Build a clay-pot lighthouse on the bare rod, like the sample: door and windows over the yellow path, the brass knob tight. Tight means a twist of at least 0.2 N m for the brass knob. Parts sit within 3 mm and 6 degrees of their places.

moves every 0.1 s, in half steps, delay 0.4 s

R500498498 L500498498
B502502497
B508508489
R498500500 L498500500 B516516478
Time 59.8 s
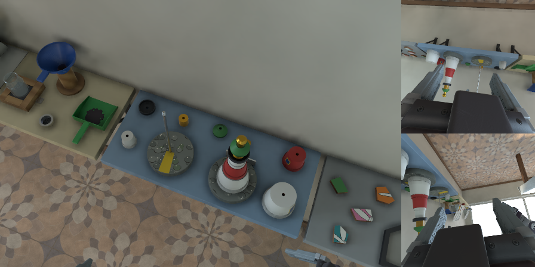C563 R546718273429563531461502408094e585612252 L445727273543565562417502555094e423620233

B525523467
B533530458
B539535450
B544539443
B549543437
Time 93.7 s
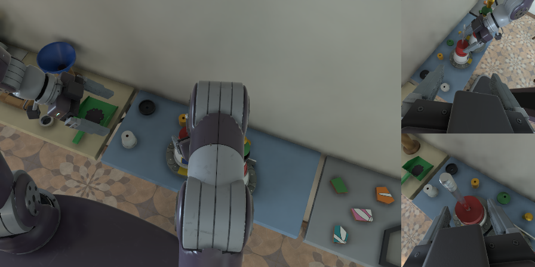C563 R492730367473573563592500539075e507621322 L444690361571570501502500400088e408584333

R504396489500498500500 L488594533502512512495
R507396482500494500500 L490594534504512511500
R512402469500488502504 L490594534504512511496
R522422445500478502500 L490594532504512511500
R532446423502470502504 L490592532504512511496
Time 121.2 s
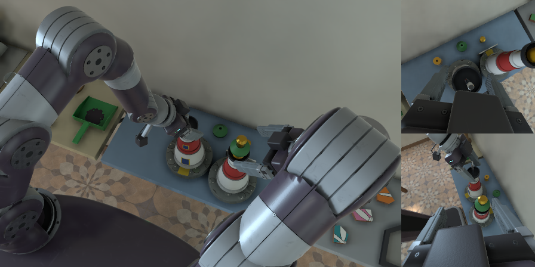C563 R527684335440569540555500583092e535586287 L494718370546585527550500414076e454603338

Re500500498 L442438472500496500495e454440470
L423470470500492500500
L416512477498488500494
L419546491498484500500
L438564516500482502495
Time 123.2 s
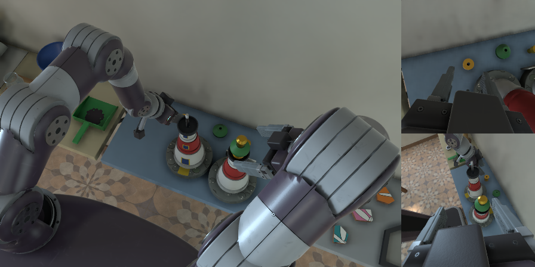C563 R527684336440569540555500583092e535586287 L481749397537585537570500429054e451633359

hold
L505516503
L512532508
L516542511
L517542515500500498500
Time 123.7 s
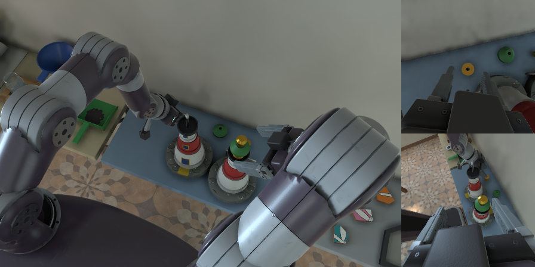C563 R527684335440569540555500583092e535586287 L483753399537585537570500429054e452638359

L512536512
L507526507
L505520505
L505518503
L502510502
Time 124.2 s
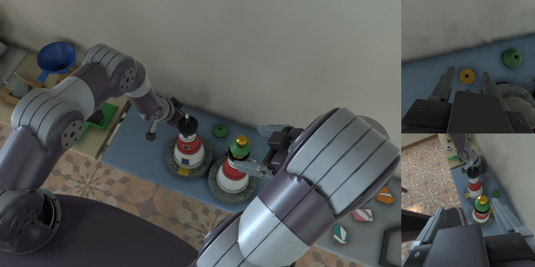C563 R527684336440569540555500583092e535586287 L486763402538585537570500429054e453647360

hold
hold
L498498498500500500464
hold
hold
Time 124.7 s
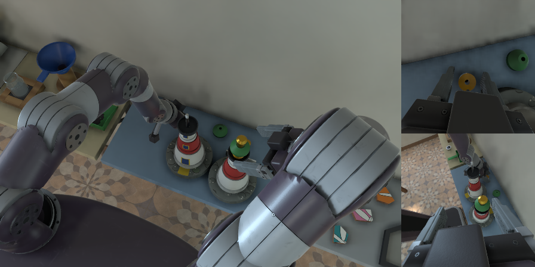C563 R527684335440569540555500583092e535586286 L488768403538585537570500429054e454654360

hold
L500494500
L500474500
L500448498
L497420496
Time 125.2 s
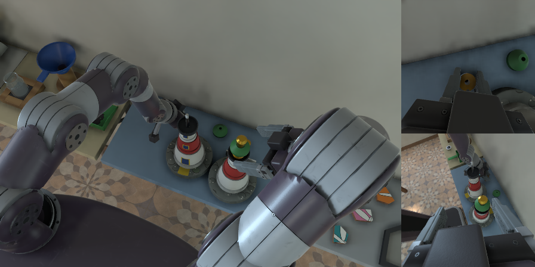C563 R527684335440569540555500583092e535586287 L488768403538585537570500429030e454654360

L497404496
L498392498
L500390498
L501388494
L501390485498504500500
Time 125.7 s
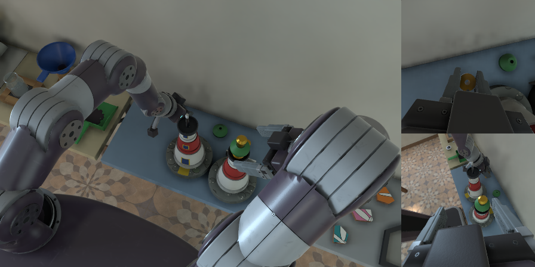C563 R527684336440569540555500583092e535586287 L488755403538585537570500429030e454644359

L503392475498506500500
L505394464500508500500
L505398452500510500500
L508406444498512500500
L509408439498514500500
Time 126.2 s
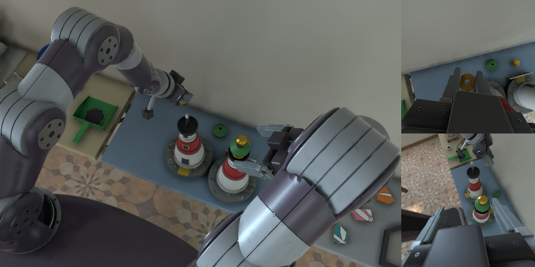C563 R527684336440569540555500583092e535586287 L488727402538585537569500428030e451618354

L510414433498516500500
L511434420498518498500
L510458413498520498500
L510484423500518500500
L507502442500512500500
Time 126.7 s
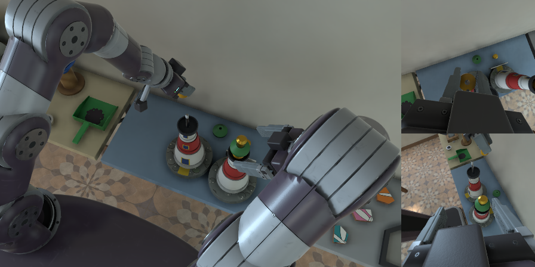C563 R527684335440569540555500583092e535586287 L490703390541585534563500422030e447595340

L504506467498506500500
hold
hold
hold
hold
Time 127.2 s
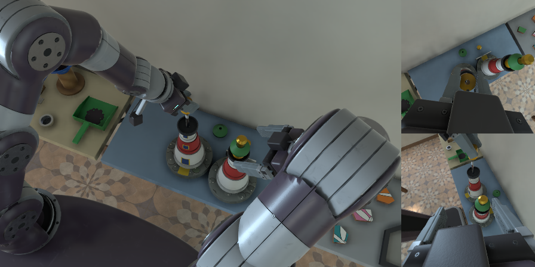C563 R527684335440569540555500583092e535586287 L494694371546585527551500414030e445585328

hold
L497498496
L495500497
L495500497
hold
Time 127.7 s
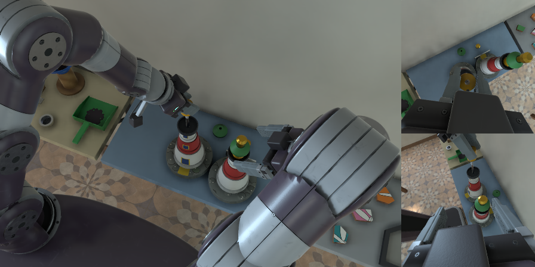C563 R527684335440569540555500583092e535586287 L494694371546585526550500414030e445585328

hold
L500508498
L500520498
L500526498
L498522498
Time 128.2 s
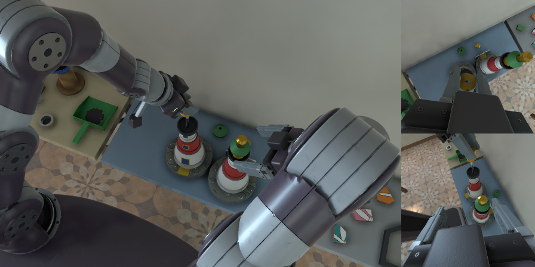C563 R527684336440569540555500583092e535586287 L494694370546585526550499414030e445585328

L498512498
L498502498
hold
hold
L498522498
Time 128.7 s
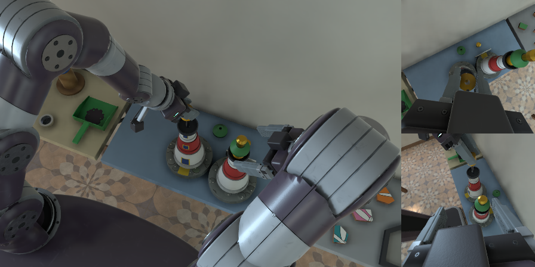C563 R527684336440569540555500583092e535586287 L494700370546585526550500414030e447588330

L498544498
L498554500
L498552498
L497542496
L497526496
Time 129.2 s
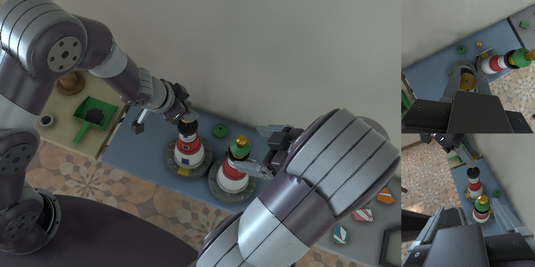C563 R527684335440569540555500583092e535586287 L494703370546585526550499414030e448590331

L496512499
L498504498
L498500498
hold
L498500498500500500520
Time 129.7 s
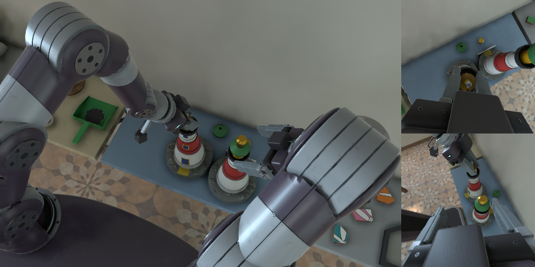C563 R527684335440569540555500583092e535586287 L494714370546585526550499414030e452599336

hold
hold
hold
L495494497
L488478492
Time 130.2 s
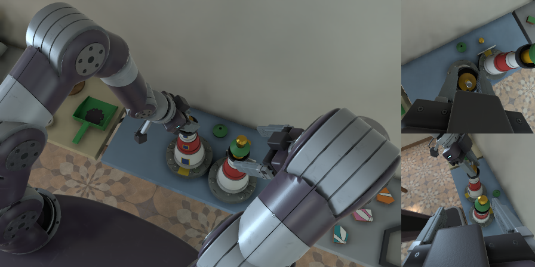C563 R527684335440569540555500583092e535586287 L494714370546585526550500414050e453600337

L477458488
L464436482500502500500
L451430479500506500503
L437466481500518500500
L427512490500528500500
L431550501500534498500
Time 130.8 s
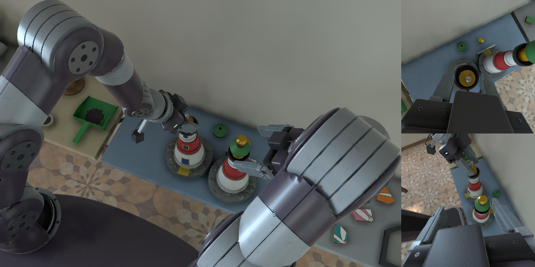C563 R527684336440569540555500583092e535586287 L492710369546585526550500414050e450596335

L442570515500536498504
L458578535500536500500
L473576552500534500500
L493566569500530500500
L507558580500528500503
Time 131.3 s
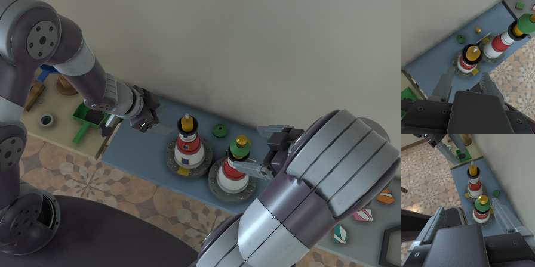C563 R527684335440569540555500583092e535586287 L476706366550585518534500406053e438591337

L518554584502524502500
L526554583502522502500
L544556569502520500500
L559558554502516500500
L577556530504508499500
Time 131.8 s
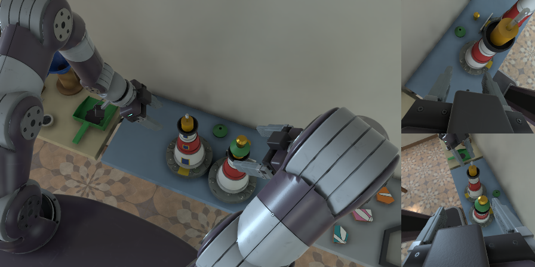C563 R527684336440569540555500583092e535586287 L471725380554584501503499400060e434611358

L589550509504504499500
L595546496
L598544489
L593540486
L585536486
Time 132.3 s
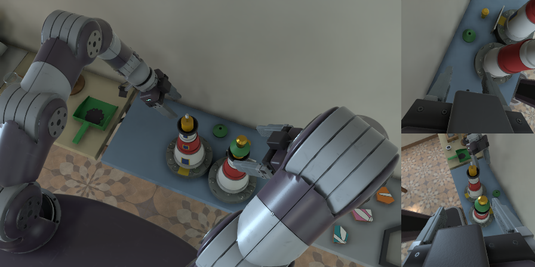C563 R527684336440569540555500583092e535586286 L483741396552585492486499401060e441633366

L571528488
L551518492
L528508497
hold
hold
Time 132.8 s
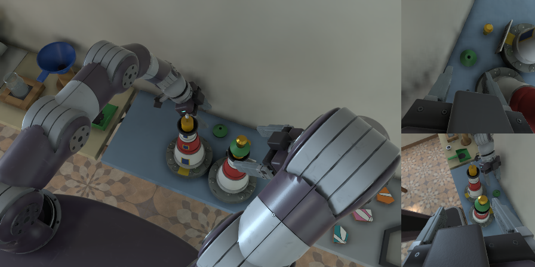C563 R527684335440569540555500583092e535586286 L506754394552585492485499401060e455650362

L502496498
hold
hold
hold
L500496500
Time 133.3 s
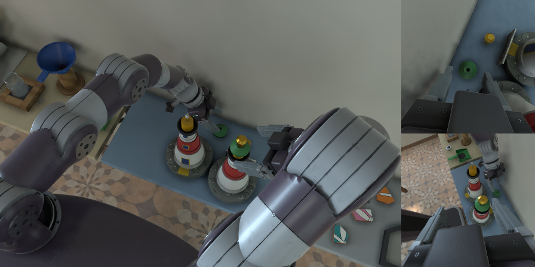C563 R527684335440569540555500583092e535586286 L513757394552585493486500401060e459655360

hold
hold
hold
L503516495
L509534492
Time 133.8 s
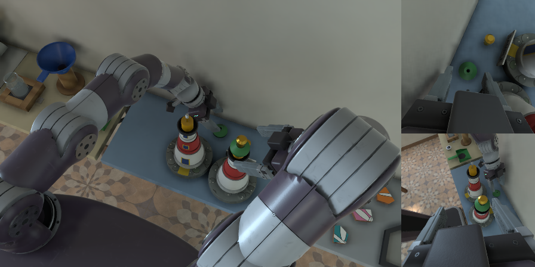C563 R527684335440569540555500583092e535586286 L514756394553585493486500401060e459655360

L515544491
L517544493
L515536495
L512526498
L508522498
L506518497
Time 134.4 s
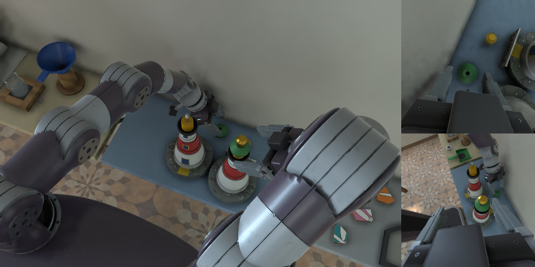C563 R527684335440569540555500583092e535586286 L516762393552585492486500401060e460662358

L502510498
hold
hold
L498500498498498500476
hold
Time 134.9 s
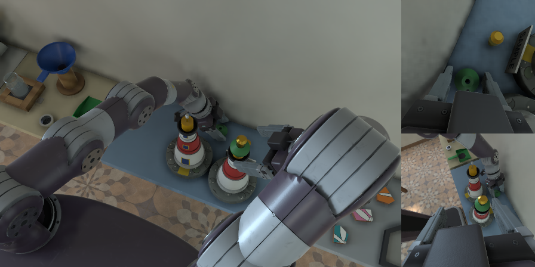C563 R527684335440569540555500583092e535586286 L519770392552585492486500401060e460673355

L498500498500500500500
hold
L497496496
L497474496
L494446499
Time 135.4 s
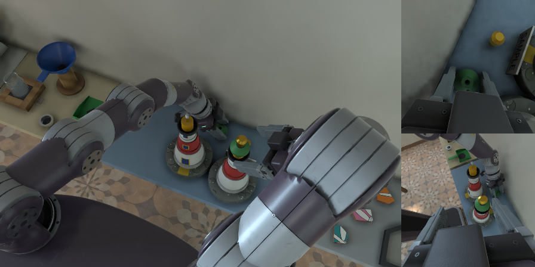C563 R527684335440569540555500583092e535586287 L519770392552585493487500401049e460674355

L482418501
L468404502
L454396503
L443396503498500500500
L445396498498496500500
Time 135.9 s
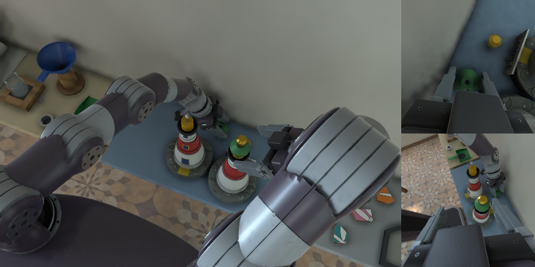C563 R527684336440569540555500583092e535586287 L519766392553585493487501401048e461667357

L452396493498494500500
L461392485498488500500
L469390477498482500500
L478388470498480502500
L483390465498476502500
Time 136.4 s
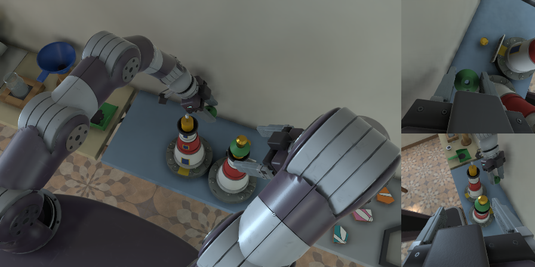C563 R527684336440569540555500583092e535586287 L508740393553584495489501401048e456636360

L483394463498474500500
L482398459498470500500
L481424453498468500500
L480454451500464500500
L478484449500462500500
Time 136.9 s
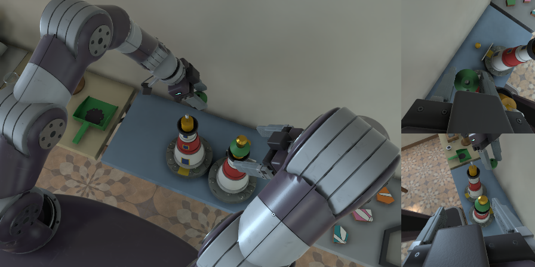C563 R527684335440569540555500583092e535586287 L501712388553585503506501400048e450607350

L476502452498464502500e501480461
L478508461498472502500e505490471
L485506472500480500500e504494479
L489504484500490500500
hold
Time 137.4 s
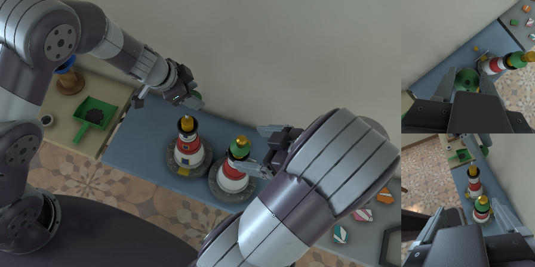C563 R527684335440569540555500583092e535586287 L497696376550584520536500407048e445589334

hold
hold
hold
hold
L498500498
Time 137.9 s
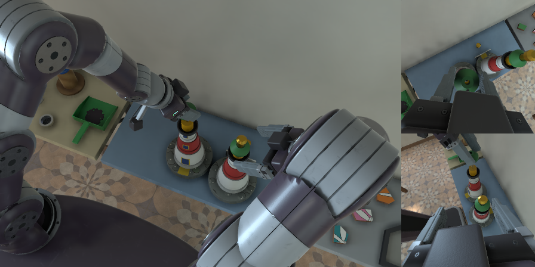C563 R527684335440569540555500583092e535586287 L494697370546585526550500413048e446588329

hold
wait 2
L498508498
L497518496
L497522496
L498520498
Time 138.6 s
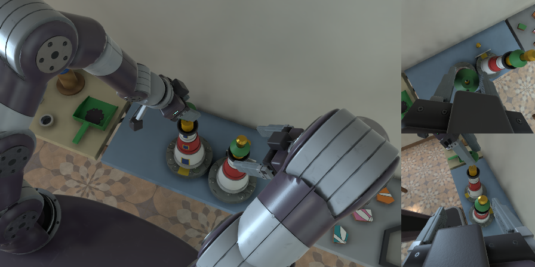C563 R527684335440569540555500583092e535586286 L494698370546585526550500413048e446588329

L498512498
L498504498
hold
hold
L498514498
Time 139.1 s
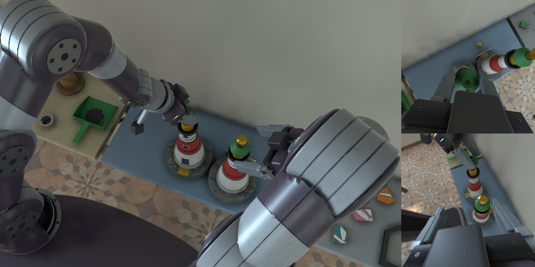C563 R527684335440569540555500583092e535586286 L494702370546585526550500413048e447591331

L498528498
L498532498
L498526498
L496512499
hold
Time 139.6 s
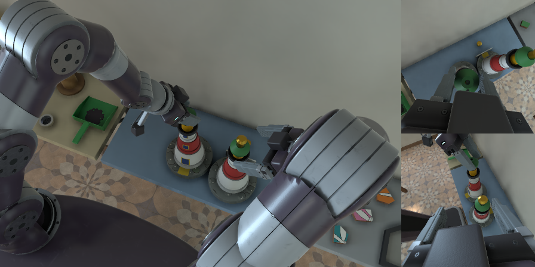C563 R527684335440569540555500583092e535586286 L494705370546585526550500413049e448592332

hold
hold
L498500498500498500520
hold
L498500498
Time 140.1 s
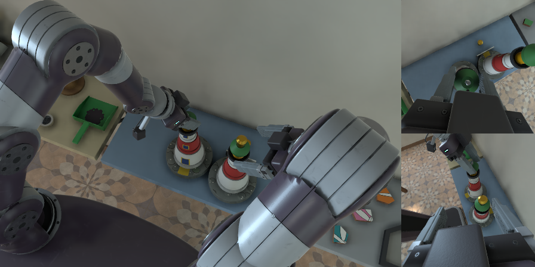C563 R527684335440569540555500583092e535586286 L494709370546585527550500413048e450596334

hold
R498502498500500500497 L495496497
R503524493497502496500 L488478492
R508550488497508493492 L479456488
R513578485494512491500 L468436482500502500500
R520596488491514487491 L455424478500504498504
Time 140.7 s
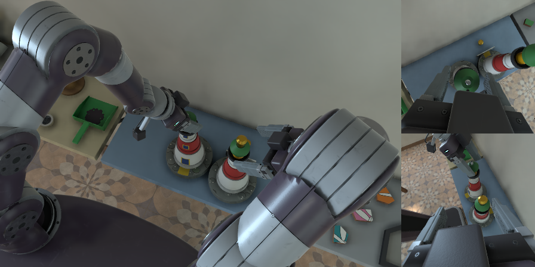C563 R527684336440569540555500583092e535586286 L494709370546585527550500414068e450596334

R528606497489516486500 L439426477501510496500
R534606510489518486492 L423440478502518491507
R540602527489516486500 L413460480504524489500
R544596540490514488494 L407474483505530485506e428486497
R549586554490514488500 L407484483505532485500
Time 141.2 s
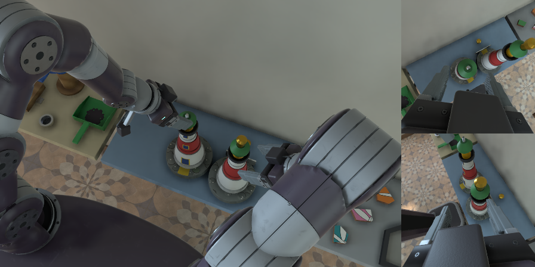C563 R531702333448575541562500578072e541594291 L486695366548584526549500413072e442586327

R551576564492514489495 L407486483505532483506
R548572570494512489500 L411486482503532483500
R541570576494512491497 L417488483501530485500
R522568581494510491500 L434490484500524490500
R500566586497508493500 L451492489500516492500
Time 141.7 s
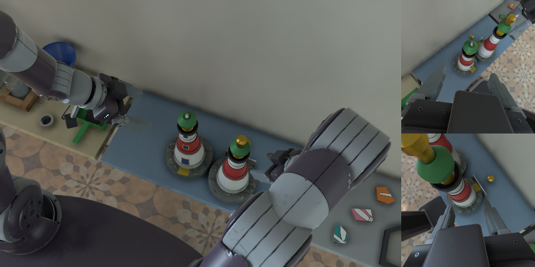C563 R541726342459582539571501571058e550613303 L465687362560577518529500404085e423579323

R477556584499506494500 L474496493499510496500
R462546577 L491498496500504498500
R459532561
R466522543 L499500496
R482508524
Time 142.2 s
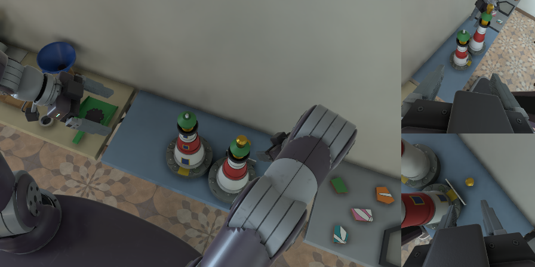C563 R548747364468587537577501564050e549633316 L445684358572569504506500400091e409580328

R494502509
hold
R500498498500500500500
hold
L500498498
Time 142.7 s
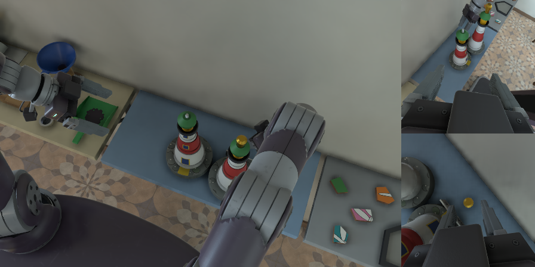C563 R540753376469588537578500563050e541643324 L445684358573569504505500400091e408581328

hold
hold
hold
L502498498
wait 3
R496508499507496505500
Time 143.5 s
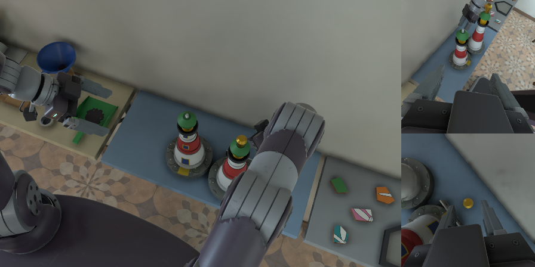C563 R540754376469588537578500563050e541643324 L445684358572569504505500400091e408581328

R494518501512490510500
R493532503515488513500
R491540508517486515500
R487540509512490510500
R484536511
R484530511
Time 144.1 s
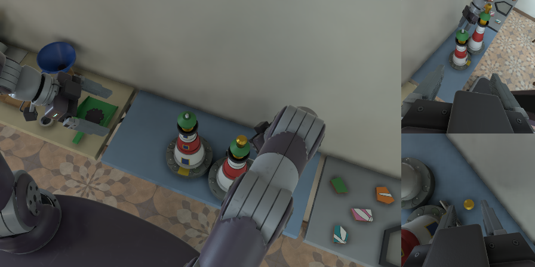C563 R540756377465585540575500566050e543647324 L445684358573569504505500400091e408581328

R489524508
R494514503
R498504498
hold
R500498498500500500463
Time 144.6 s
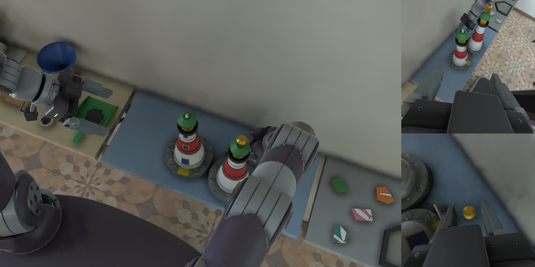C563 R537766380456579543571500571050e543661323 L445684358572569504505500400091e408581328

R500498498
hold
hold
R500494498
R502474498
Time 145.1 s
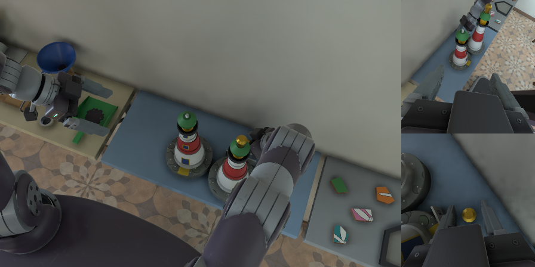C563 R536768380457579543571500571038e542663323 L445684358572569504505500400091e408581328

R503450493502502500500
R514430479500504500500
R528420464500508502500
R541424447500510502500
R551432435500512500500
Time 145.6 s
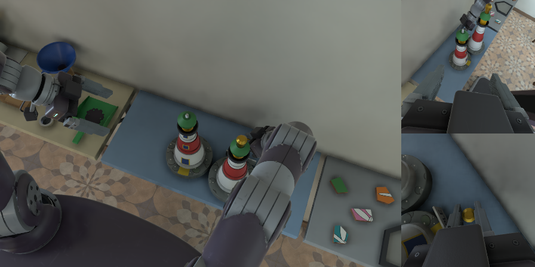C563 R536764380457579544571500570026e543661323 L445684358572569504505500400091e408581328

R554438429498514500500
R551438427498516502500
R538436423498520502500
R521434421500526500500
R494438424500532500500
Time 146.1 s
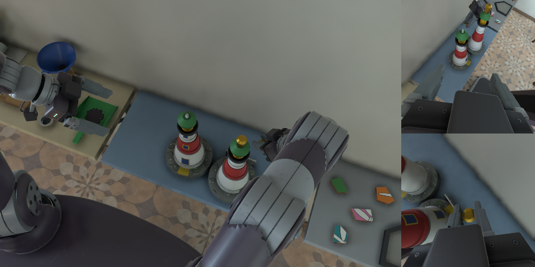C563 R546746368461579548577499563026e549640318 L445684358573569504505500400091e408581328

R466444431498534500500
R446450439498536500500
R434454443498536500500
R431458446500536500500
R431458448500536502500
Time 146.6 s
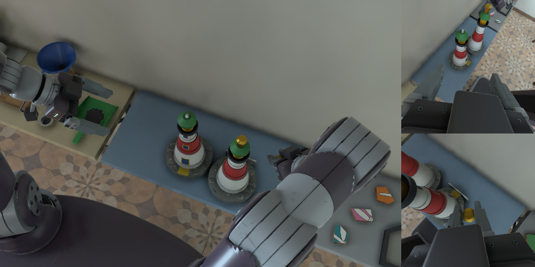C563 R551730349473578556590500543026e553620304 L446684358572569504505500400091e408581328

R426454453500536502500
R422450464498532500500
R418448487498526500500
R417444512500518500500
R422444539
